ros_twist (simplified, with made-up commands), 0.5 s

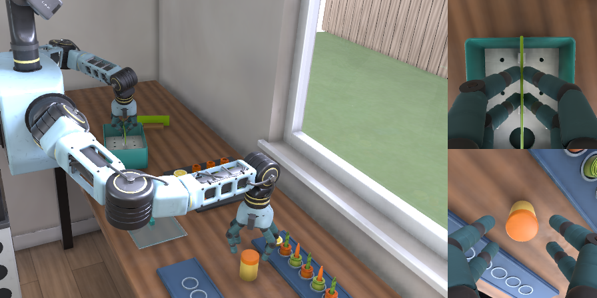R 448 -493 92, 0 1 -100, 71 -70 -1, 60, tips 19 -38 131, 19 38 131, -19 38 131, -19 -38 131. L 381 266 96, 9 36 -93, 96 -27 -1, 0, tips 18 6 130, 19 -7 130, -19 -6 131, -19 6 131. Base. Camera -103 -1266 856, 45 76 -47, 88 -48 6

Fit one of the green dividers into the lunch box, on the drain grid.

right_twist: {linear: {x: 0.000, y: 0.000, z: 0.000}, angular: {x: 0.00, y: 0.00, z: 0.00}}
right_gripper: {position: 0.060}
right_thumb: {thumb_x: 0.000, thumb_y: 0.000, thumb_z: 0.000}
right_index: {index_x: 0.000, index_y: 0.000, index_z: 0.000}
right_middle: {middle_x: 0.000, middle_y: 0.000, middle_z: 0.000}
right_ring: {ring_x: 0.000, ring_y: 0.000, ring_z: 0.000}
left_twist: {linear: {x: 0.000, y: -0.001, z: -0.046}, angular: {x: 0.00, y: 0.00, z: 0.00}}
left_gripper: {position: 0.000}
left_thumb: {thumb_x: 0.000, thumb_y: 0.000, thumb_z: 0.000}
left_index: {index_x: 0.000, index_y: 0.000, index_z: 0.000}
left_middle: {middle_x: 0.000, middle_y: 0.000, middle_z: 0.000}
left_ring: {ring_x: 0.000, ring_y: 0.000, ring_z: 0.000}
cmd_vel: {linear: {x: 0.000, y: 0.000}, angular: {z: 0.000}}
